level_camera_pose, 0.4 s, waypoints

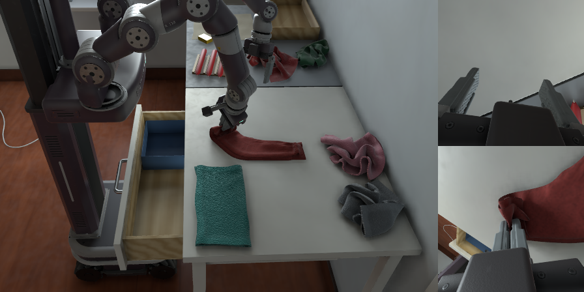R 38 830 1010, -17 91 39, 53 42 -74, 6. L 138 779 1224, -13 95 -27, -85 3 52, 94. Base. Camera 1015, 1 67 74, 100 -2 0
R509708502483591539553542426006 L534695556487595473415503552094 B500500500

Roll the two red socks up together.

R512709498477582552548557433005 L534695556486595472414503551094
